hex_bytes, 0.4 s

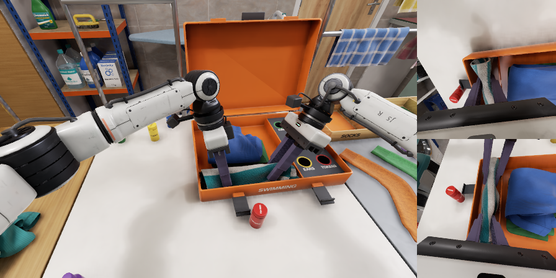R 174 429 334, -45 86 -25, -11 22 97, 23. L 47 429 317, 24 95 -21, -11 24 96, 24. Base. Head -5 42. Camera 1267, 0 67 74, 100 0 0

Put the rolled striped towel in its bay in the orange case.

800800800800800800D488027DD8047FA8107F6AF3800800800800800
